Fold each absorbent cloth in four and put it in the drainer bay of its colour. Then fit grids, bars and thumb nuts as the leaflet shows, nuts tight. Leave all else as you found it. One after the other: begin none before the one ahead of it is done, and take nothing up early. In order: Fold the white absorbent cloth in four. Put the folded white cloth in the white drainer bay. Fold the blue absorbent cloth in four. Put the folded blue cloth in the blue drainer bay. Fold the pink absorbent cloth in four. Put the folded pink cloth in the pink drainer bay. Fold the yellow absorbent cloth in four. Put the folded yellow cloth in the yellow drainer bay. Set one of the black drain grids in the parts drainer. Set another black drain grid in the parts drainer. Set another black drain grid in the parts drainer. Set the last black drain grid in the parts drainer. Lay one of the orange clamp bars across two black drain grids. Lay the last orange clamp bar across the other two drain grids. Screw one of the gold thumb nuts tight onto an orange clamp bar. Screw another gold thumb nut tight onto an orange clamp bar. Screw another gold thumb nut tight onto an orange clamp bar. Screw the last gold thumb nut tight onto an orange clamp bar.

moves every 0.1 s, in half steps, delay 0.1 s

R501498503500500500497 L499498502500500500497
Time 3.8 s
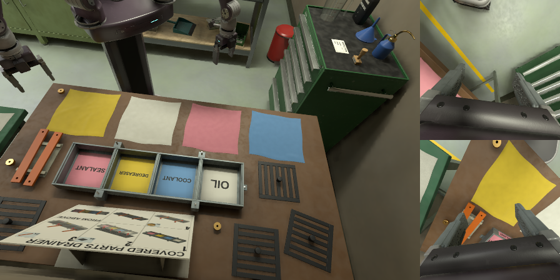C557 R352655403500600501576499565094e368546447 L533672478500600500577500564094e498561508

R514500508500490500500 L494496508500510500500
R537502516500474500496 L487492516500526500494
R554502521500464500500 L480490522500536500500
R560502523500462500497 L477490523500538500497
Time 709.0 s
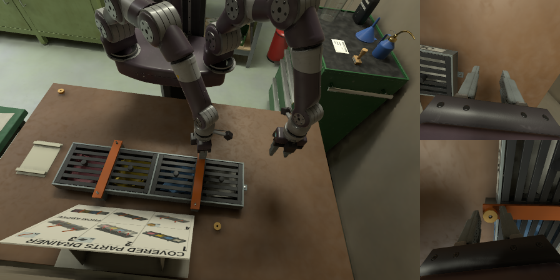C557 R508690354500600500530500405038e475579387 L579671345500600500600500490042e553558381

R498498502500386500500
R498498502500386500500
R498498502500386500500
R498498502500386500500
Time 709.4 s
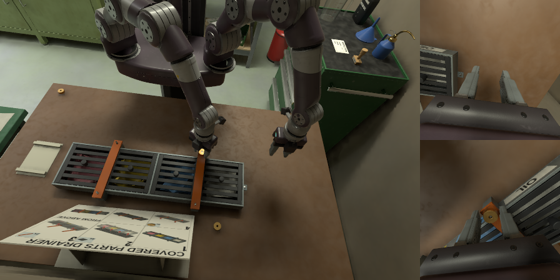C557 R508690354500600500591500459038e475579387 L579671345500600500600500490042e553558381

R498498502498388500500
R498498502498386500500
R498498502500388502500
R498498502500388502500
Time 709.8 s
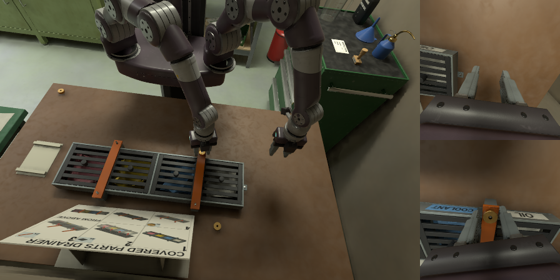C557 R508689354500600500593500538038e475579387 L579671345500600500600500490042e553558381

R498498502500386500500
R498498502500388500500
R498498500498388500500
R498498502498388500500
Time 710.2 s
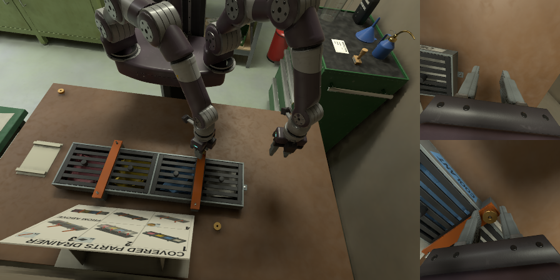C557 R508689354500600500535500594038e475579387 L579671345500600500600500490042e553558381

R498498502500386502500
R498498502500386502500
R498500502498388500500
R498500502498386500500
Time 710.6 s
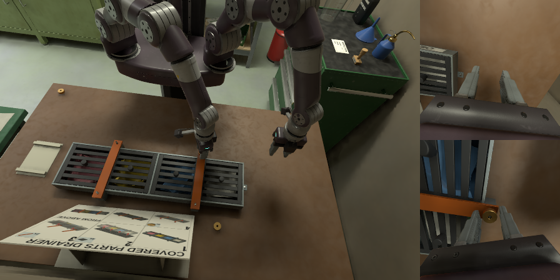C557 R508690354500600500455500589038e475579387 L579671345500600500600500490042e553558381

R498498502500388500500
R498498502500388500500
R498498502500388500500
R498498502498388500500
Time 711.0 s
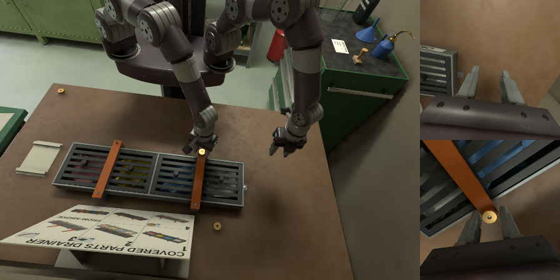C557 R508690354500600500404500528038e475579387 L579671345500600500600500490042e553558381

R498498502498388500500
R498498502500388500500
R498498502500410500500
R498498500500454500500
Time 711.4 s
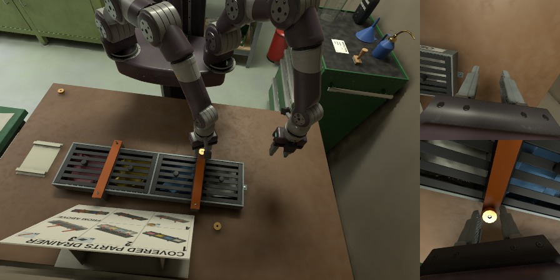C557 R508690354500600500411500454038e475579387 L579671345500600500600500490042e553558381

R498498502
hold
R498498502500502500481
hold
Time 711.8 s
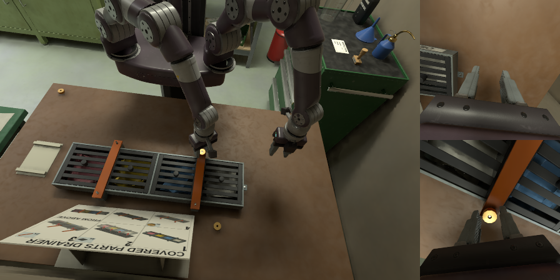C557 R508690354500600501414500449027e475579387 L579671345500600500600500490042e553558381

hold
hold
R498498502498500500490
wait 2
R498498502500500500500
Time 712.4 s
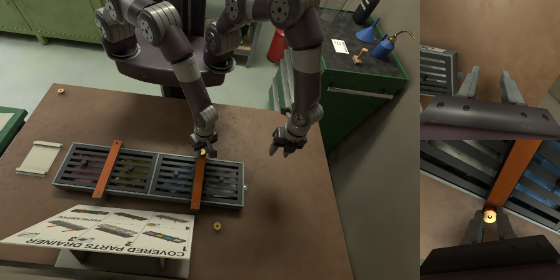C557 R508690354500600500414500449027e475579387 L579671345500600500600500490042e553558381

R498498502500524500500
R498498502500568500500
R498498502500600500500
R498498502500612498500
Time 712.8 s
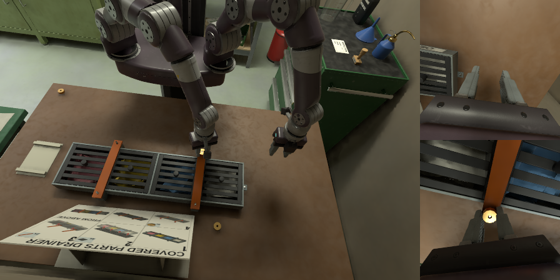C557 R508690354500600500401500488028e475579387 L579671345500600500600500490042e553558381

R498498500500616498490
R496498500500616500490
R496498502500616500490
R498498504500614498500
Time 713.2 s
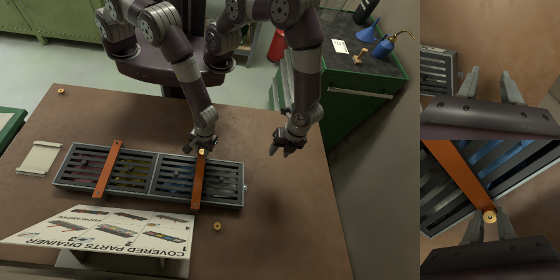C557 R508690354500600500424500565027e475579387 L579671345500600500600500490042e553558381

R498498504500614498490
R498500502500614498490
R496500502500614498490
R498498502500612498500
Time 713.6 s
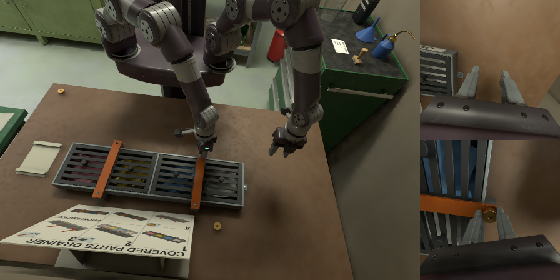C557 R508690354500600500496500600028e475579387 L579671345500600500600500490042e553558381

R498498502500614500500
R498498502500614500500
R498498502498614498500
R498498502498614498500
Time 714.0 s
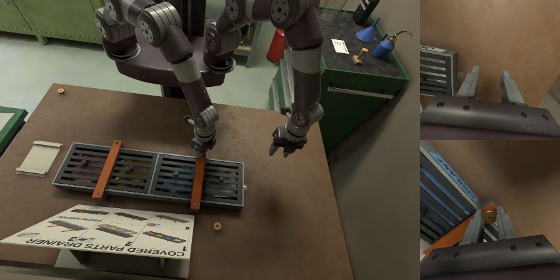C557 R508690354500600500571500571027e475579387 L579671345500600500600500490042e553558381

R498498502500614500500
R498498500502614500500
R498498500500614500500
R498498502498614500500
